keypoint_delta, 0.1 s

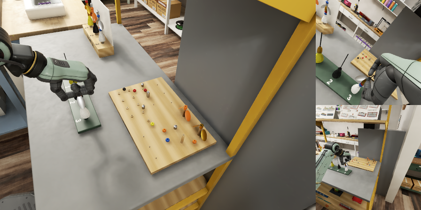R -223 442 460, 6 100 4, 84 -7 53, 9, tips 22 36 129, 23 77 131, 8 52 89, -14 49 79. Base. Camera 570, 4 72 70, 100 -6 0

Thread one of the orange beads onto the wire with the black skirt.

R500497500496499498504499502t500500500i501501500m500500500r500500500 B500500500
